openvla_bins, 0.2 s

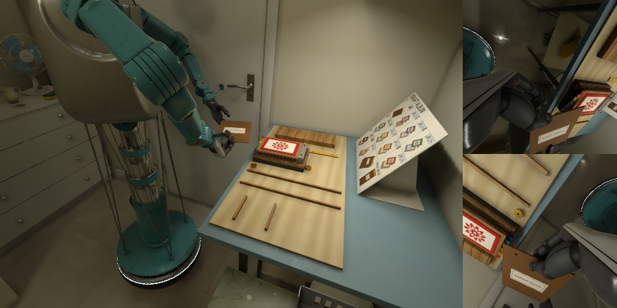R 1 -54 899, 52 -43 74, -4 85 52, 0, tips 16 40 124, 22 51 126, 5 52 125. L -15 -165 1079, 61 41 -68, -1 -85 -52, 18, tips 15 -30 124, 21 -63 125, 4 -63 125. Base. Camera 540, -1 -85 -52

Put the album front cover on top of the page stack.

128 128 128 128 128 128 0 128 128 128 128 128 128 128 128 128 129 129 127 128 128 128 48 128 128 128 128 128 128 128 128 128 128 128 128
